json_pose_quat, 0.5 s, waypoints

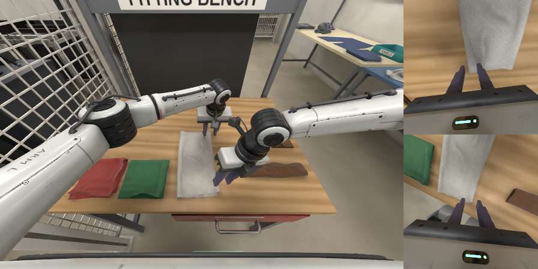R 331 -69 929, -3 25 -97, 23 -94 -25, 36. L 580 -39 894, 21 5 -98, -7 100 4, 36. Base. Head 0 49. Camera 148 0 1373, 66 0 -75, 0 -100 0
{"right": {"position": [0.331, -0.069, 0.929], "rotation": [0.128, -0.985, -0.117, -0.002], "gripper": 0.036}, "left": {"position": [0.580, -0.039, 0.894], "rotation": [0.107, -0.033, 0.993, 0.023], "gripper": 0.036}, "base": [0.000, 0.000, 0.000], "head": [-0.001, 0.850]}

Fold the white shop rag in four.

{"right": {"position": [0.345, -0.078, 0.946], "rotation": [0.105, -0.978, -0.177, -0.018]}, "left": {"position": [0.580, -0.054, 0.904], "rotation": [0.103, -0.042, 0.992, -0.063]}, "head": [-0.001, 0.849]}
